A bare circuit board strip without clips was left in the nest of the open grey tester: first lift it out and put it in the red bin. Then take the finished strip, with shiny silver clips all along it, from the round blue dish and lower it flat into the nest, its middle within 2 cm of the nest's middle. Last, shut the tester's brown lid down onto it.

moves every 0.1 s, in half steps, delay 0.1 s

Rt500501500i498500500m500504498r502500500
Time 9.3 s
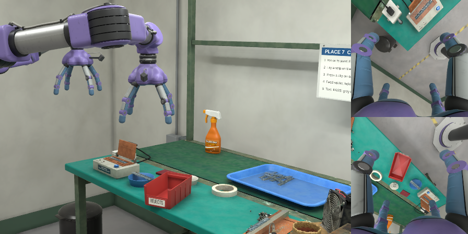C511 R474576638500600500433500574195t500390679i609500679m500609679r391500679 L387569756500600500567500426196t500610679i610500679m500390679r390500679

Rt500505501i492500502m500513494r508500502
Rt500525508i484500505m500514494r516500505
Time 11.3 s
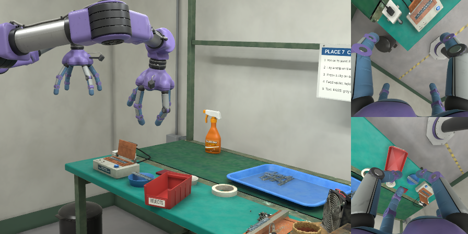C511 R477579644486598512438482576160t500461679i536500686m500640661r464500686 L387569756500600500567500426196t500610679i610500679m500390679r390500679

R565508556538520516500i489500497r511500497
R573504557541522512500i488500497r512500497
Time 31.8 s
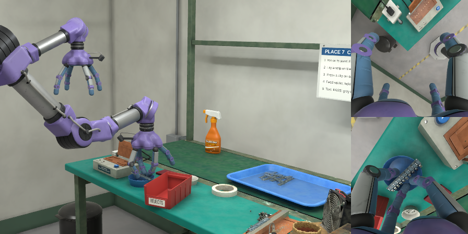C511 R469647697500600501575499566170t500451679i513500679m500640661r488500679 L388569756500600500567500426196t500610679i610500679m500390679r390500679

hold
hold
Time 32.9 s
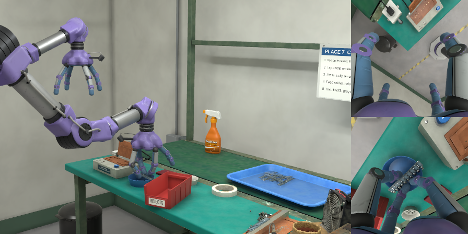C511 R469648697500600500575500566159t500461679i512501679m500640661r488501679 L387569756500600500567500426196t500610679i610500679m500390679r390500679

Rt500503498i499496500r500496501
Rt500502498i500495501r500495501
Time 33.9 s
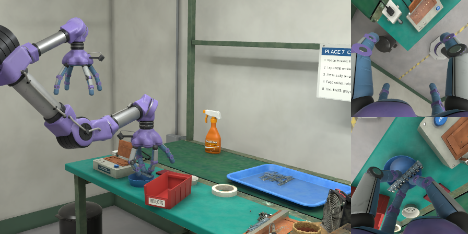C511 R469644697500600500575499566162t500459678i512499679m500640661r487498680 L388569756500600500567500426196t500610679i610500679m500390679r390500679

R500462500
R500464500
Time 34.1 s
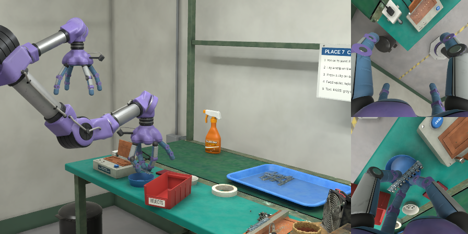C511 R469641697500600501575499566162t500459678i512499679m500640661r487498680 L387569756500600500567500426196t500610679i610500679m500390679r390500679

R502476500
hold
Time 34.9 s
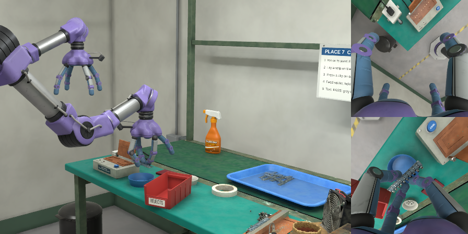C511 R467634698500600501575500566162t500459678i512499679m500640661r487498680 L388569756500600500567500426196t500610679i610500679m500390679r390500679

R453476560
R445486573
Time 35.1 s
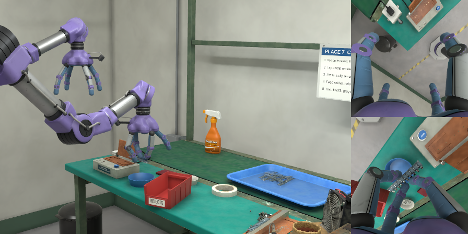C511 R463631704500600501575500566162t500459678i512499679m500640661r487498680 L388569756500600500567500426196t500610679i610500679m500390679r390500679

R443494577
R440498578
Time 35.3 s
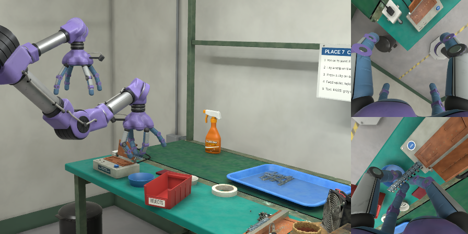C511 R458630711500600500575500566162t500459678i512499679m500640661r487498680 L387569756500600500567500426196t500610679i610500679m500390679r390500679

R440500578
R443508577
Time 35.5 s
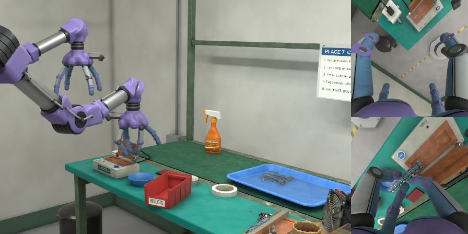C511 R451630720500600500575500566162t500459678i512499679m500640661r487498680 L388569756500600500567500426196t500610679i610500679m500390679r390500679

R447516573
R457524561
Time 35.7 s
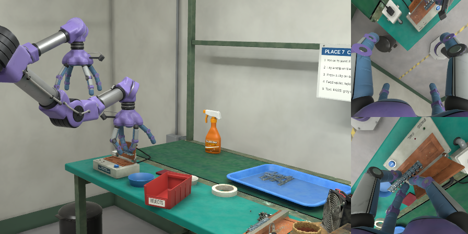C511 R445631728500600500575500566162t500459678i512499679m500640661r487498680 L387569756500600500567500426196t500610679i610500679m500390679r390500679

R467526546
R480524527
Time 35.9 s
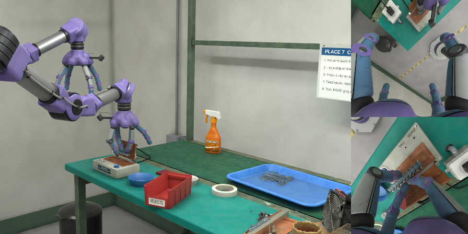C511 R441634734500600499575501566162t500459678i512499679m500640661r487498680 L387569756500600500567500426196t500610679i610500679m500390679r390500679

R487516518
R495508507
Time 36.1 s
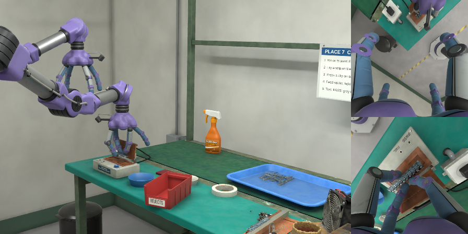C511 R439636736500600500575500566162t500459678i512499679m500640661r487498680 L387569756500600500567500426196t500610679i610500679m500390679r390500679

hold
hold
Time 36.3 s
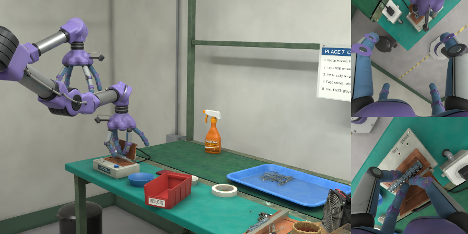C511 R438637737500600500575500566162t500459678i512499679m500640661r487498680 L387569756500600500567500426196t500610679i610500679m500390679r390500679

hold
hold
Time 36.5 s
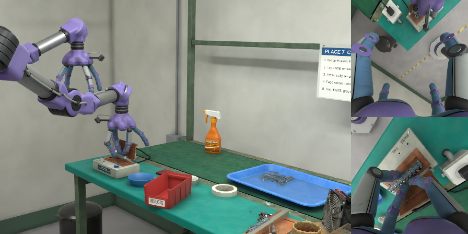C511 R438637737500600500575500566162t500459678i512499679m500640661r487498680 L388569756500600500567500426196t500610679i610500679m500390679r390500679

R502510502
R502516502
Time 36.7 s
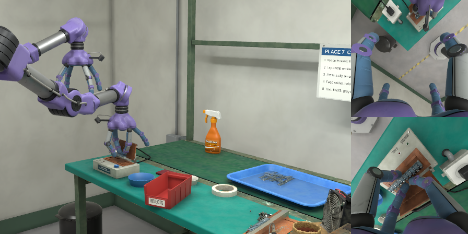C511 R438637737500600500575500566162t500459678i512499679m500640661r487498680 L387569756500600500567500426196t500610679i610500679m500390679r390500679

R500518502
R500514500
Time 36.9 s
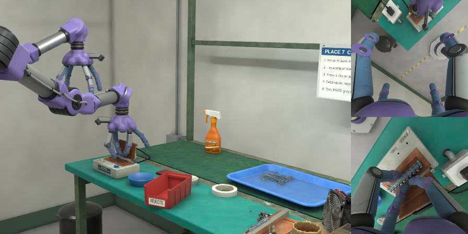C511 R439639737500600500575500566162t500459678i512499679m500640661r487498680 L387569756500600500567500426196t500610679i610500679m500390679r390500679

R500512500
R500508500
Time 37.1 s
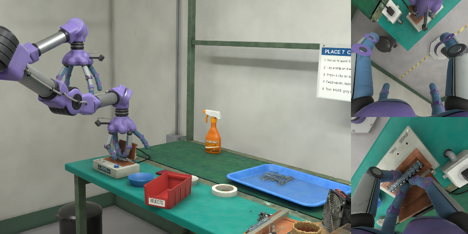C511 R439641737500600500575500566162t500459678i512499679m500640661r487498680 L387569756500600500567500426196t500610679i610500679m500390679r390500679

hold
hold
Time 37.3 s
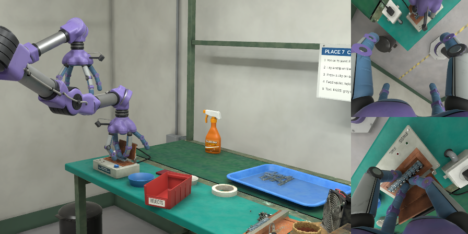C511 R439641737500600500575500566162t500459678i512499679m500640661r487498680 L387569756500600500567500426196t500610679i610500679m500390679r390500679

hold
Rt500493501i501502499r500503499
Rt500490502i503503500r499504500
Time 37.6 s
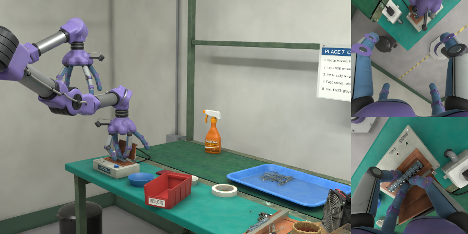C511 R439641737500600500575500566162t500459678i512499679m500640661r487498680 L388569756500600500567500426196t500610679i610500679m500390679r390500679

Rt500488502i503504500r498505500
Rt500498500i501501500r500501500
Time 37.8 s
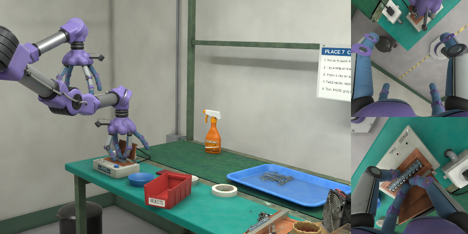C511 R438641737500600500575500566167t500453679i513500679m500640661r487501679 L388569756500600500567500426196t500610679i610500679m500390679r390500679

Rt500505499i499499500r501498500
Rt500507499i498498500
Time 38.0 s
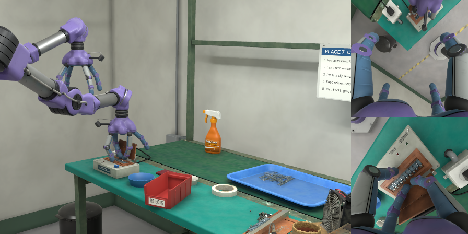C511 R438641737500600500575500566172t500448680i514502679m500640661r486503679 L388569756500600500567500426196t500610679i610500679m500390679r390500679

hold
hold
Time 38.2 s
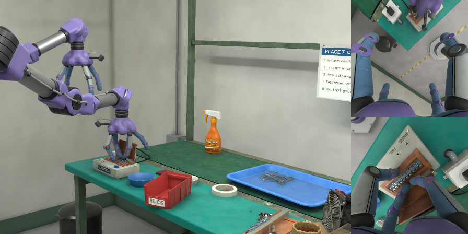C511 R438641737500600500575500566167t500453679i513501679m500640661r487501679 L388569756500600500567500426196t500610679i610500679m500390679r390500679

hold
R502496500
R502490500
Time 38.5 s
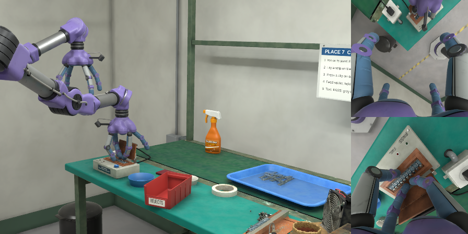C511 R438641737500600500575500566166t500455679i512500679m500640661r488500679 L387569756500600500567500426196t500610679i610500679m500390679r390500679

R502480502
R500472498
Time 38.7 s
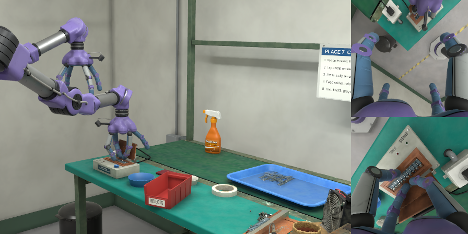C511 R439640737500600500575500566166t500455679i512500679m500640661r488500679 L388569756500600500567500426196t500610679i610500679m500390679r390500679

R499464490505500497500
R501462478507500491500
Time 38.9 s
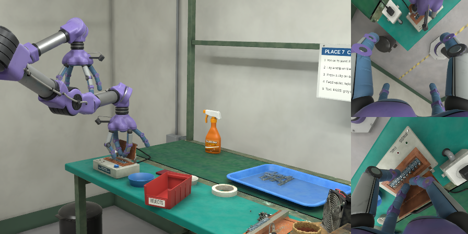C511 R439637738500600501575499566166t500455679i512500679m500640661r488500679 L387569756500600500567500426196t500610679i610500679m500390679r390500679

R500458470510500489500
R501450466510500487500
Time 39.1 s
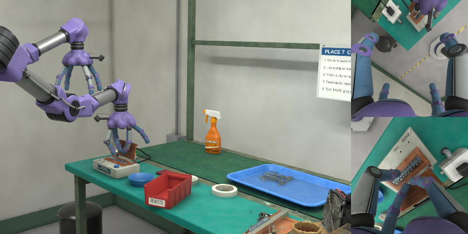C511 R439633735503600504575495566166t500455679i512500679m500640661r488500679 L387569756500600500567500426196t500610679i610500679m500390679r390500679

R501452466510500487500
R500462472508500489500
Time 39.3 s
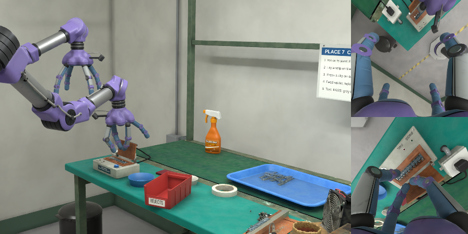C511 R439628732508599508574489566166t500455679i512500679m500640661r488500679 L388569756500600500567500426196t500610679i610500679m500390679r390500679

R499476482
R499490492500500498500
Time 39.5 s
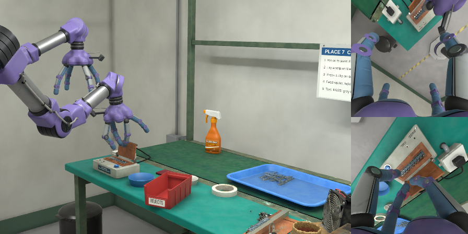C511 R440623729512599512574483565166t500455679i512500679m500640661r488500679 L387569756500600500567500426196t500610679i610500679m500390679r390500679

hold
hold
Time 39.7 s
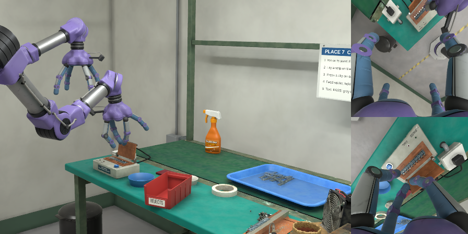C511 R439622728513598512574482565166t500455679i512500679m500640661r488500679 L387569756500600500567500426196t500610679i610500679m500390679r390500679

hold
R498492514503500496500
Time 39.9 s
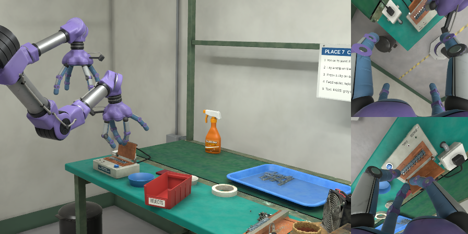C511 R439622728513598512574482565166t500455679i512500679m500640661r488500679 L387569756500600500567500426196t500610679i610500679m500390679r390500679

R498484530505500493500
R501476547510500489500
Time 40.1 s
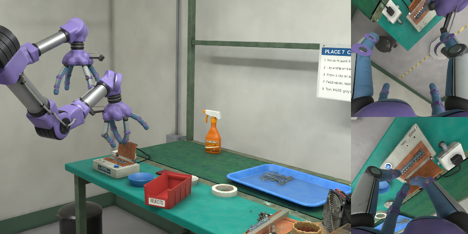C511 R439620731516598514573479565166t500455679i512500679m500640661r488500679 L388569756500600500567500426196t500610679i610500679m500390679r390500679

R510474554512500488500
R530482559510500489500
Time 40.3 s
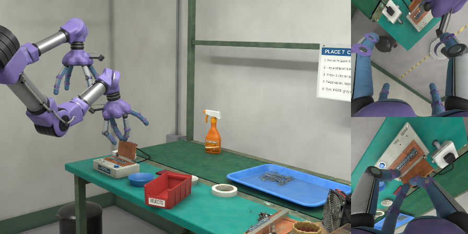C511 R440618735519597517572475564166t500455679i512500679m500640661r488500679 L387569756500600500567500426196t500610679i610500679m500390679r390500679

R546496557507500493500
R543518538505500495500
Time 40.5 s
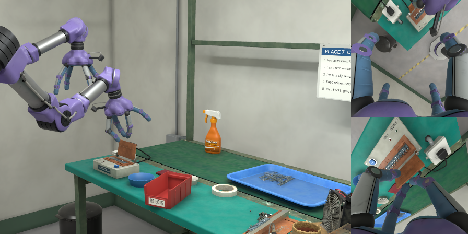C511 R444617742522596519571471564166t500455679i512500679m500640661r488500679 L387569756500600500567500426196t500610679i610500679m500390679r390500679

R525534520
R509534507
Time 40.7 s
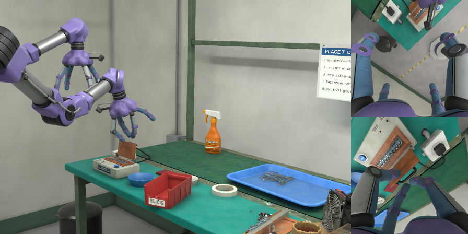C511 R448619745523595520571470563166t500455679i512500679m500640661r488500679 L388569756500600500567500426196t500610679i610500679m500390679r390500679

R504524501
R500512498
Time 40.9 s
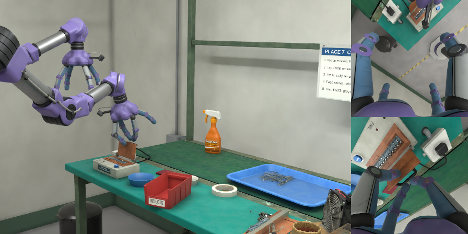C511 R448622746523595520571469563166t500455679i512500679m500640661r488500679 L388569756500600500567500426196t500610679i610500679m500390679r390500679

hold
hold
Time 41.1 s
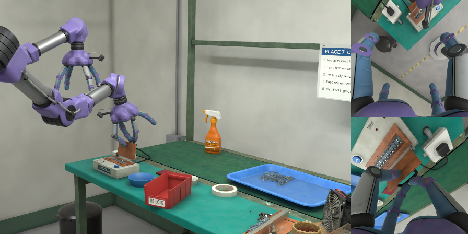C511 R448623746523595521571469563166t500455679i512500679m500640661r488500679 L388569756500600500567500426196t500610679i610500679m500390679r390500679

hold
R491502491
R482502483
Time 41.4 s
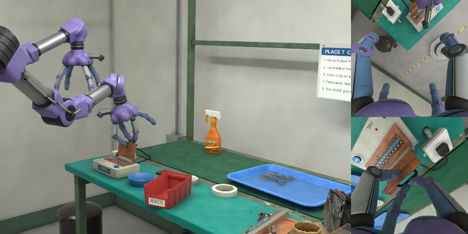C511 R448623746523595521571469563166t500455679i512500679m500640661r488500679 L388569756500600500567500426196t500610679i610500679m500390679r390500679

R477500480
R477498478498500502500
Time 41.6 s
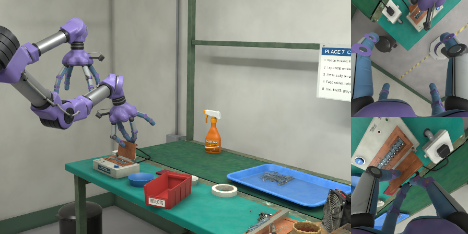C511 R446623744523595521571469563166t500455679i512500679m500640661r488500679 L387569756500600500567500426196t500610679i610500679m500390679r390500679

R471500474i500499500r500499499
R466504471i500498500r500498499
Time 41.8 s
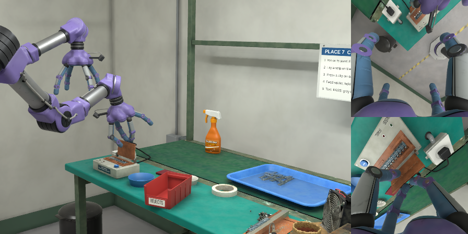C511 R444623742523595521571469563166t500455679i512501679m500640661r488501679 L388569756500600500567500426196t500610679i610500679m500390679r390500679

R464510471498500502500r499497499
R468516471497500504500i500498500r499498500
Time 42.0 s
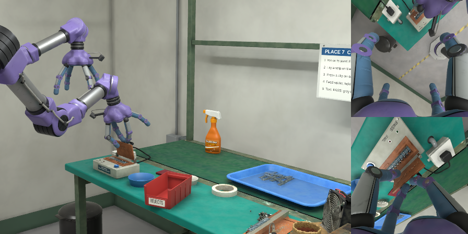C511 R440623739523595520571469563166t500455679i512500679m500640661r488500679 L387569756500600500567500426196t500610679i610500679m500390679r390500679

R469522473r500500501
R471526476498500502500i500501500r501501501
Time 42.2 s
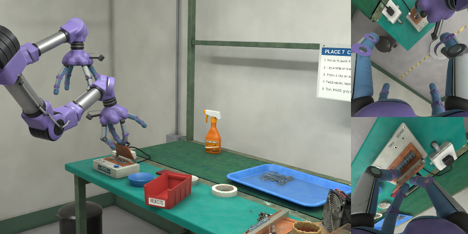C511 R437625736522596520571470564166t500455679i512499679m500640661r488499678 L387569756500600500567500426196t500610679i610500679m500390679r390500679

R475530478r500501501
R482532483498500502500r500501500
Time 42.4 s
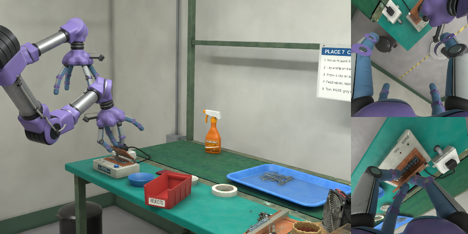C511 R434628733521596520571471564166t500455679i512499679m500640661r487499679 L387569756500600500567500426196t500610679i610500679m500390679r390500679

R486532486
R489528490498500502500
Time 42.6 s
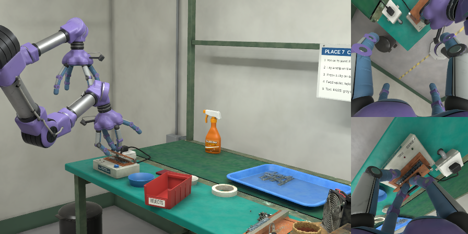C511 R432631731521596519572472564166t500455679i512500679m500640661r488500679 L387569756500600500567500426196t500610679i610500679m500390679r390500679

R493524493
R496520497r499500500
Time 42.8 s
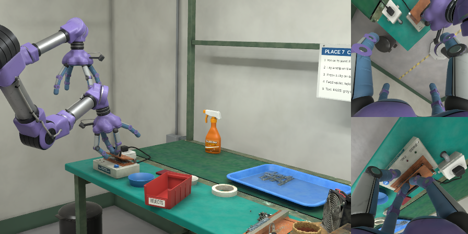C511 R430634730520596518572473564166t500455679i512500679m500640661r488500679 L387569756500600500567500426196t500610679i610500679m500390679r390500679

R496518497500500502500
R498512500r498502500
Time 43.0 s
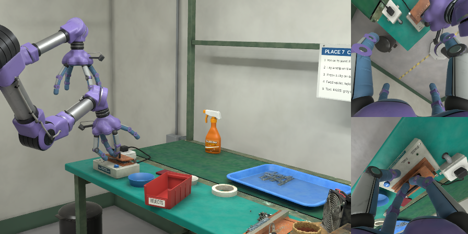C511 R430636729520596518572473564166t500455679i512499679m500640661r488499679 L387569756500600500567500426196t500610679i610500679m500390679r390500679

Ri501502501r498504501
R502502500i502503501r498505501
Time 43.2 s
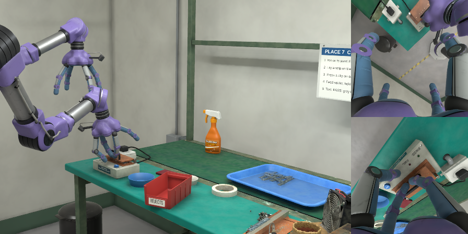C511 R429637729520596518572473564166t500455679i512499679m500640661r488499678 L387569756500600500567500426196t500610679i610500679m500390679r390500679

hold
hold
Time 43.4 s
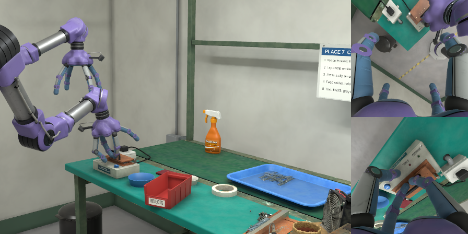C511 R429637729520596518572473564166t500455679i511499679m500640661r488500679 L387569756500600500567500426196t500610679i610500679m500390679r390500679

hold
R496486497t500489500i542500500m500421519r458500500
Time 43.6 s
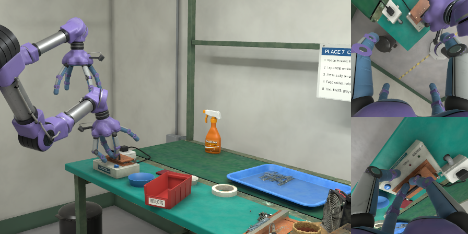C511 R429637729519596518572473564166t500455679i512500679m500640661r488500679 L387569756500600500567500426196t500610679i610500679m500390679r390500679

R491470491t500477500i567500497m500431520r432500497
R484450482t500467500i574500490m500457509r424500490
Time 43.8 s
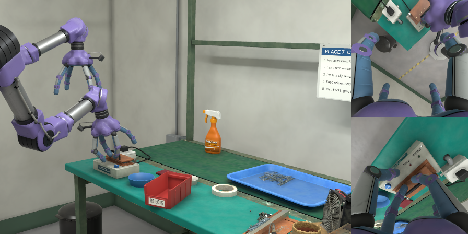C511 R428636728519596518572473564132t500448679i531499680m500600678r469500680 L388569756500600500567500426196t500610679i610500679m500390679r390500679

R484436471500500498500t500464500i560501492m500508499r441500492
R486428458t500464500i534500500m500528499r463500500
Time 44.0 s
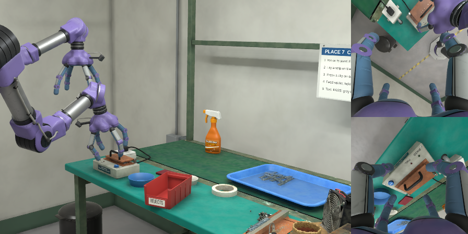C511 R427630726520596519572473564132t500426680i579500675m500577680r419500675 L388569756500600500567500426196t500610679i610500679m500390679r390500679

R493428451503500496500t500473500i517500506m500529499r480500505
R497450465i507500506r491500505
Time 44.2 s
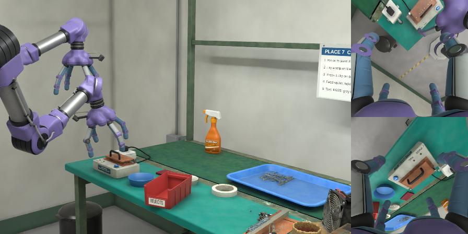C511 R425622721521596519571472564176t500402680i603500675m500597680r394500675 L387569756500600500567500426196t500610679i610500679m500390679r390500679

Rt500493499i505500502
R500498498t500495499
